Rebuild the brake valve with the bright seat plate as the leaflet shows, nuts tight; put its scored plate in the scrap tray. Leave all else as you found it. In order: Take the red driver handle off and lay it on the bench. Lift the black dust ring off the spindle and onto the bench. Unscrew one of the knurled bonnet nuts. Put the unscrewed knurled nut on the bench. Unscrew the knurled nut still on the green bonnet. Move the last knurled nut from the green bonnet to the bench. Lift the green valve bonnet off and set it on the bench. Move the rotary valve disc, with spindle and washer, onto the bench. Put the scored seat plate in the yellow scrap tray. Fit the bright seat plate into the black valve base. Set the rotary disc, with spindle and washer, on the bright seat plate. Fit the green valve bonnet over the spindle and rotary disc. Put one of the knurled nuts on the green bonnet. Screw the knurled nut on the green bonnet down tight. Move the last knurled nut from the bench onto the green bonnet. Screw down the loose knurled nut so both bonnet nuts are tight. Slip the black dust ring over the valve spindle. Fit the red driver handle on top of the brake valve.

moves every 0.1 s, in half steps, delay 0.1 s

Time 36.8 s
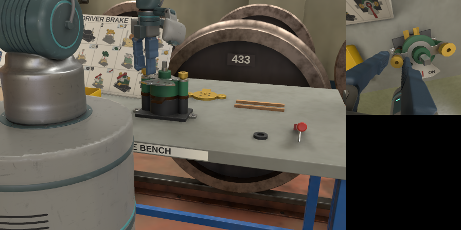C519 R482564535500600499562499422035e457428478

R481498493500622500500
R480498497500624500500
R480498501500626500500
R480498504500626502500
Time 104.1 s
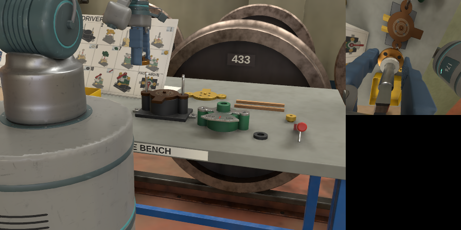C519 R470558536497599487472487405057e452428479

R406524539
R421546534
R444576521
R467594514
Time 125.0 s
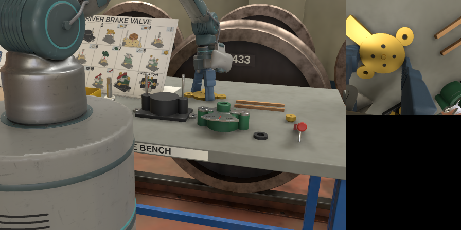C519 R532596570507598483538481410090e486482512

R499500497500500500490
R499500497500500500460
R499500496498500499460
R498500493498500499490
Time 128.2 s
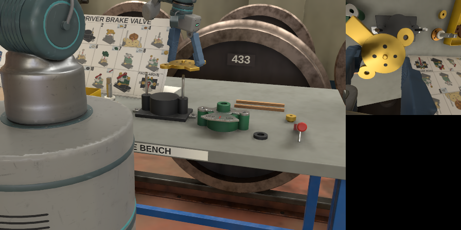C519 R499558551484598513423480561086e469434481

R471474479498574499500
R478480483497558498500
R485496489496536498500
R490514493496516499500
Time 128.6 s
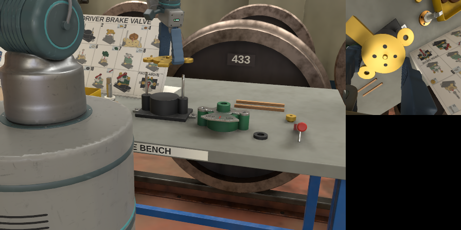C519 R493554547493598519465480591086e462427473

R493532494
R497536495
R497524495
hold
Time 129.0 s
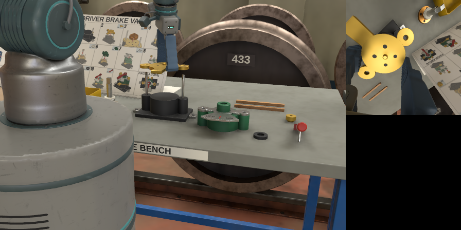C519 R492560547495598519471481594086e463429476

R497494495496502499500
hold
hold
hold
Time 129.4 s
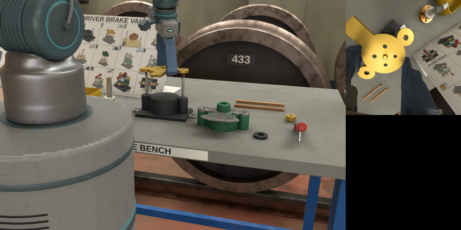C519 R492562546495598518472481594086e463429477

R499496494499498504500
R500500490503496507500
R500508490
R499514494
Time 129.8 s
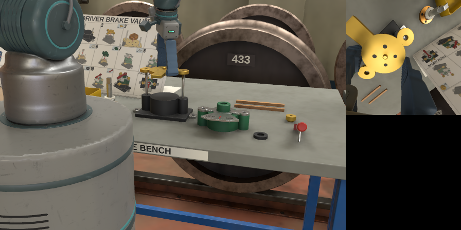C519 R492562546492598519471479594086e464430477

R497526497
R497538497
R499544498
R499544498
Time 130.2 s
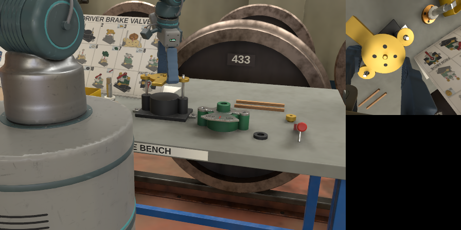C519 R492569546492598520471478593086e466432480

R499538498
R499534498
R499524496
R499516496
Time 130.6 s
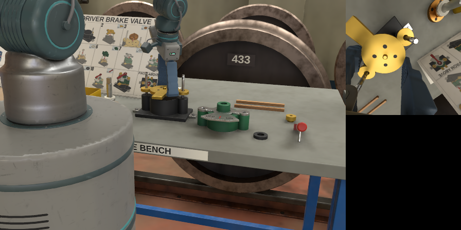C519 R492578546492598520471479593086e470437485

R499504496
hold
hold
R499494498
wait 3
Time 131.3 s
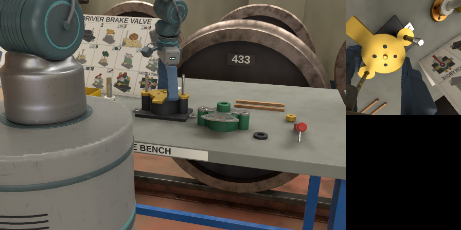C519 R492580546492598520471479593086e470438487

R499492498
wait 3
R499498498500500500510
hold
R498494498
R497480497
R497460497
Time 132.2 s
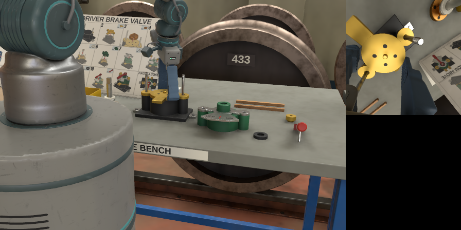C519 R492580546492598520472478593090e471438486

R495428497
R497404497
R497400497
R497414497500498500484
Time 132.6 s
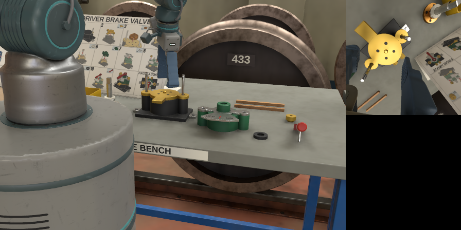C519 R492568546492598520472478593090e466432479

R494444499500492500500
R486472499500482500500
R471494499498462500500
R459502498498442499500
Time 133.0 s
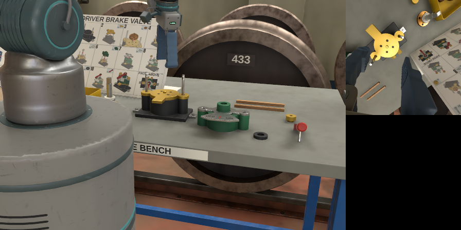C519 R491555545491598520466478592074e462427473

R450506496496424499500
R445508497496416498500
R442508498498414496500
R442508496500414497500
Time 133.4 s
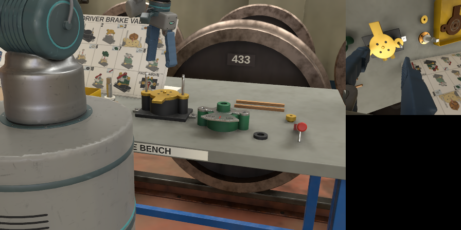C519 R483556545485598513432480571074e460428476

R441508494499412498500
R444510496499412498500
R444510498499412498500
R445508497501414496500
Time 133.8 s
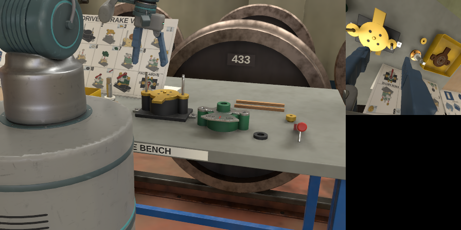C519 R471559545483599501402483511074e457430480

R444506497502414496500
R444508496502414498500
R446508498501414498500
R447508498501414498500
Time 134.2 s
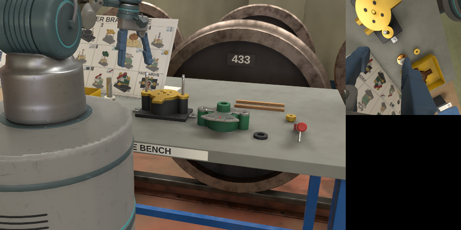C519 R460561545488599493414486452074e451430484

R448508500503416500500
R453510499503424500500
R466512498502440499500
R477518497502460499500
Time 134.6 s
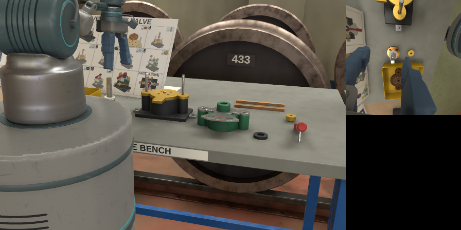C519 R450563545494599489455487412074e444431486

R488528497
R495534498
R497524499500500500500
hold
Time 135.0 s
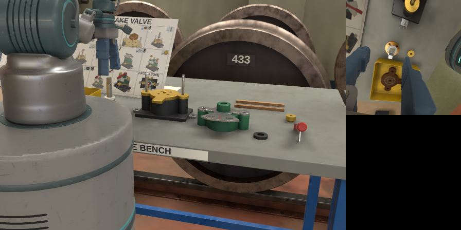C519 R446569545497599488471488405074e443433490

hold
hold
hold
hold
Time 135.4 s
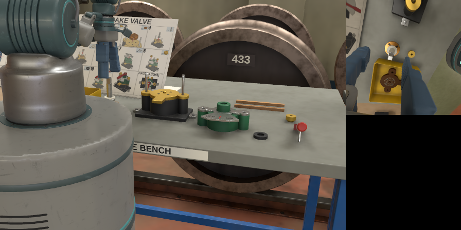C519 R446570545497599489472488405074e442434490

hold
R501498497
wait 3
R499518498
R499542498
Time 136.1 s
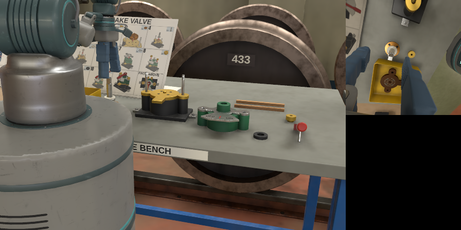C519 R447570545497599489472488405074e443434490

R499568498
R497580499
R497586499
R499580498503502501500
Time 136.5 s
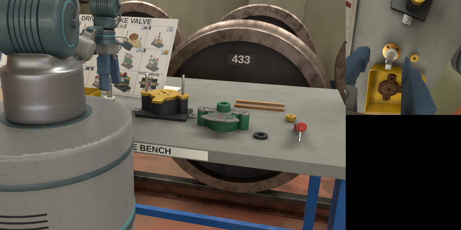C519 R446582545497599488471488405074e443440498

R500560500
R500538500
R501516502
R500504500
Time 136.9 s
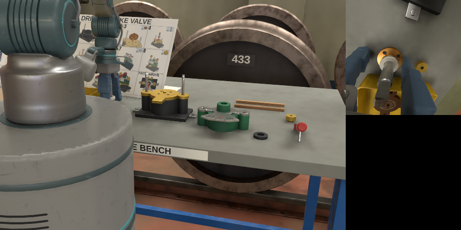C519 R446596545496599489471488405074e444448506

R500500500500500500470
hold
hold
hold
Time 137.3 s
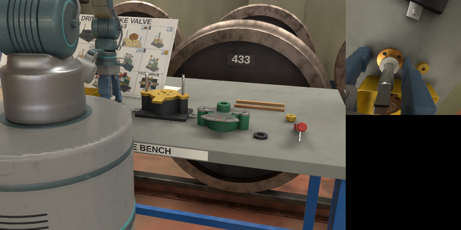C519 R446596546496599489471488405069e444449506

hold
hold
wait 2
R500498494
R500484494
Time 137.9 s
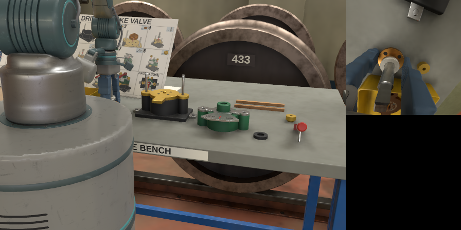C519 R447596546497599490471489405057e444449506

R498462494
R500428500
R503400497
R513386493
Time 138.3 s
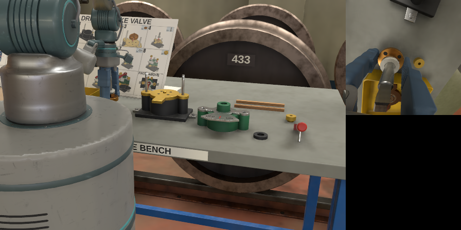C519 R446587545496599488471488405057e444445502

R525388487
R546400481
R565412473
R581432465
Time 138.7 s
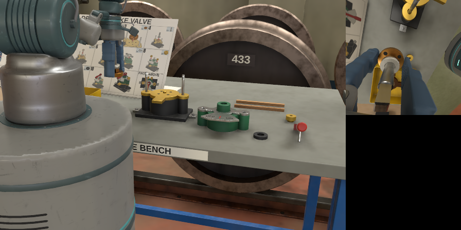C519 R451569543496599489471488405057e445433488

R592448461500498500500
R600466458
R601476456
R599482455
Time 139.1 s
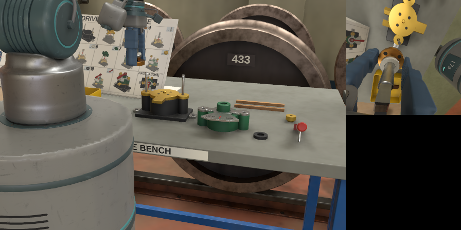C519 R471558535495599489472488405057e452427478

R594484459
R576490467
R555502477
R529526486
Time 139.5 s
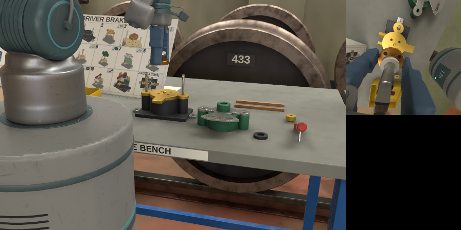C519 R489556528495599489472488405057e459427474

R511550494
R499566498
R497568499
R499558498
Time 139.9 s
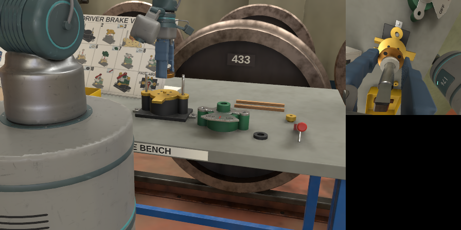C519 R491567527496599488472487405057e464430479

R499542498
R497520499
hold
R497494499
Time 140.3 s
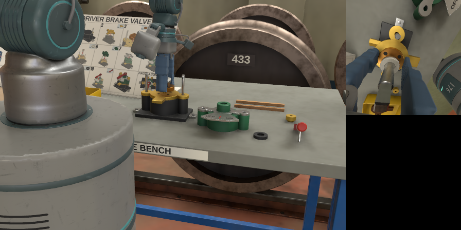C519 R491576527496599488472487405057e467435484

hold
hold
R499498498499500492500
R499500498499498484500
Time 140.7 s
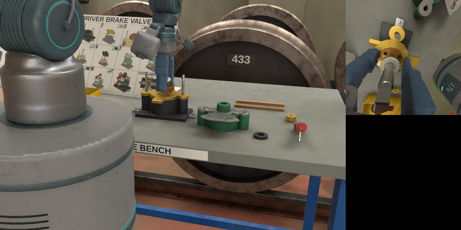C519 R491575527496599488472488405057e467435484

R497504499499498484500
R497508499
R497512499501500497500
R499512498
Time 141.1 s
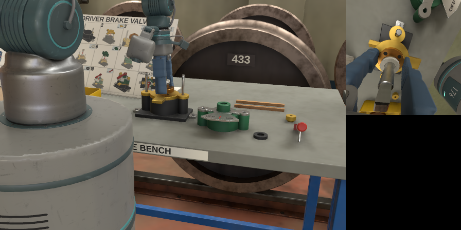C519 R491578527504599487471489405057e465435486

hold
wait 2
R497496499500500500500
hold
hold
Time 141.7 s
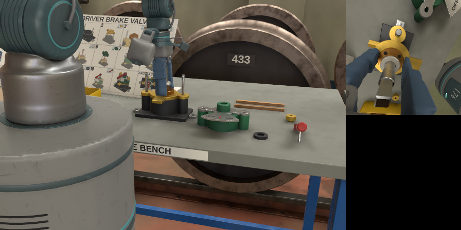C519 R491579527504599488471490405057e465436486

hold
R497494499
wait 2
R497496499502500499500
R497498499502500499513
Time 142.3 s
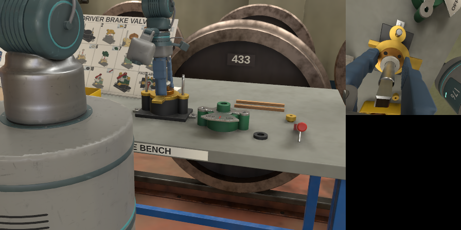C519 R491578527504599488471490405057e465436486

hold
hold
hold
R499494498
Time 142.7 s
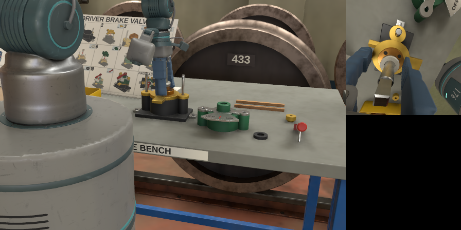C519 R491579527504599489471490405070e465436486

R498484494497500499500
R498466492
R498436494
R499414496
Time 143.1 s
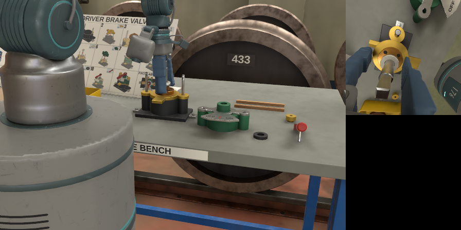C519 R491577527505599488471490405070e464434485

R499404498
R499412498498502501486
R506434494
R517462488500500500500
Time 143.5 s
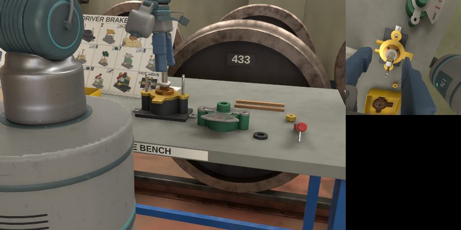C519 R491558526505599488471490405070e459427474

R537492477503500501500
R554512467505500503500
R574524456505500503500
R585528451507500502500
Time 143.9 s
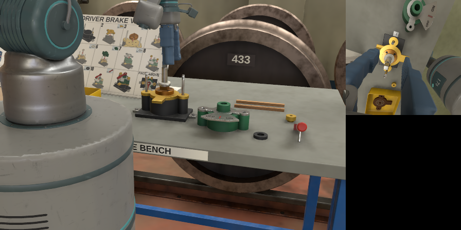C519 R498555523504599489471491405056e461425470

R591530449507500502500
R592530447507500502500
R590530448506500500500
R587530449506498500500
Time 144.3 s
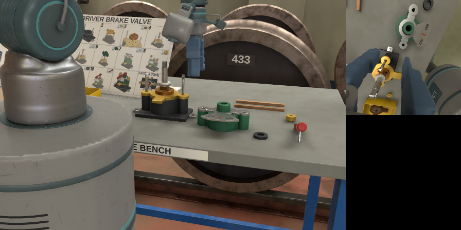C519 R516562513501600494471495404056e472428468

R573532458506498500500
R557536466504500501500
R532540480
R514536490
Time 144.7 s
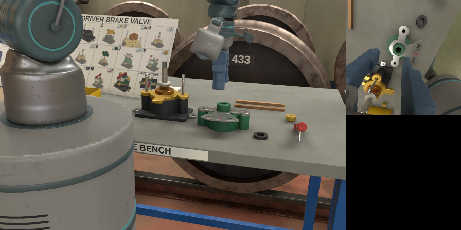C519 R532569505499600498472498404056e483433466

R501520498
hold
hold
hold
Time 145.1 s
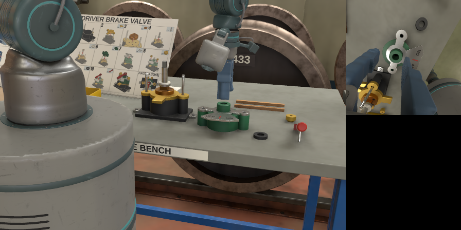C519 R534574504500600498472498404056e486435468

hold
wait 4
R496508499
R496522499502500499500
R496534499
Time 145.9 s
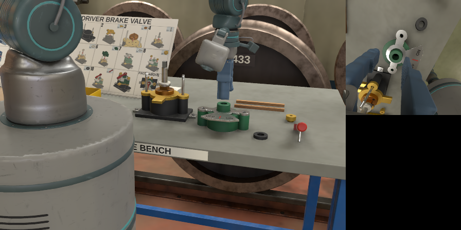C519 R534574504500600498472498404056e487436468

R498536499502500499500
R500528500
R499518502
R499508502
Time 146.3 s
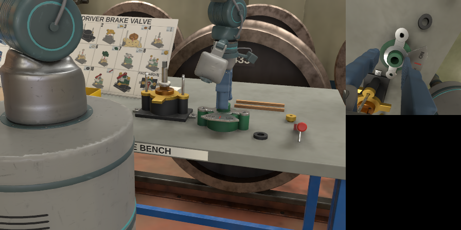C519 R533582504500600499472499404056e490439471

hold
hold
R499496496500500500464
hold
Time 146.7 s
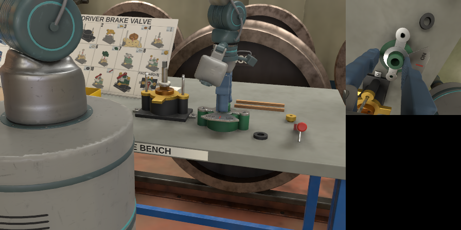C519 R533583504500600499472499404056e491440471

hold
hold
R498498499
hold
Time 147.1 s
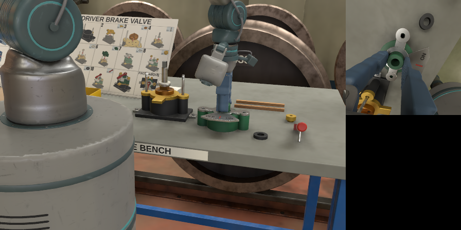C519 R534583504500600499472499404037e491440471

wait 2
R498494499
R498476499
R498452499
R498414501
R492390502
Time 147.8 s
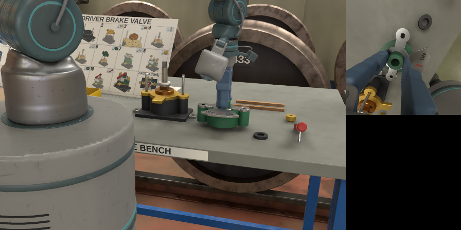C519 R533578504500600499472499404037e489438470

R482370510
R470372517502500499500
R452384529
R436402538
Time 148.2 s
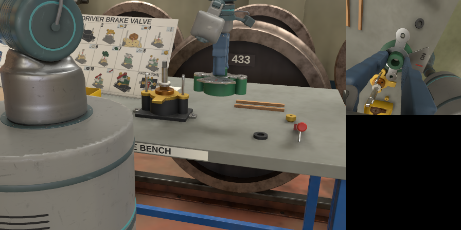C519 R529555507500600499472499404037e477428462

R420418547
R411430552
R404444556
R403450558
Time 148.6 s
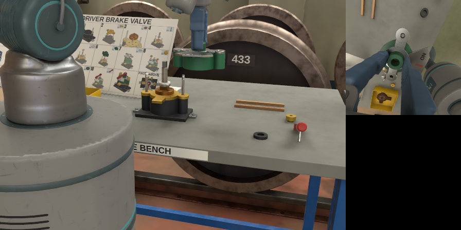C519 R514540516500600499472499404037e463422459

R404456556
R413462551
R434478537
R457498523
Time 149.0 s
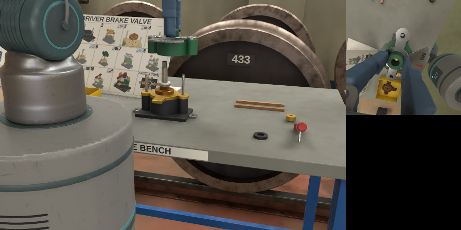C519 R496534527500600499472499404037e454419458

R480530510
R493554504
R498558501
R498544499502500499500
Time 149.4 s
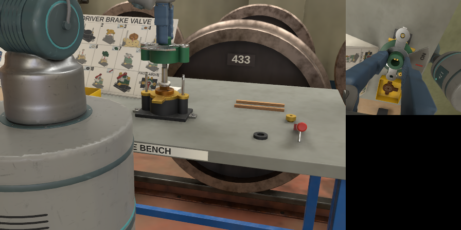C519 R492542530500600499472499404037e455421462

R497520497
hold
hold
hold
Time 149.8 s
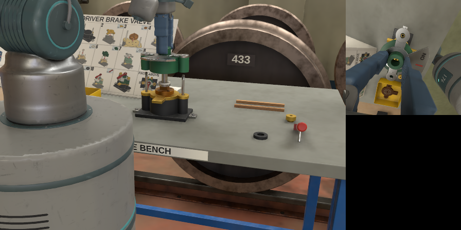C519 R492548529500600500472500404037e456422465

hold
R498500499
R498510499
R498522499
R498526499
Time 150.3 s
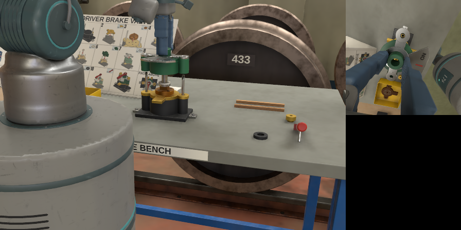C519 R492549530500600500472500404037e457423466

R498536499
R498540499
R498544499
R498536499
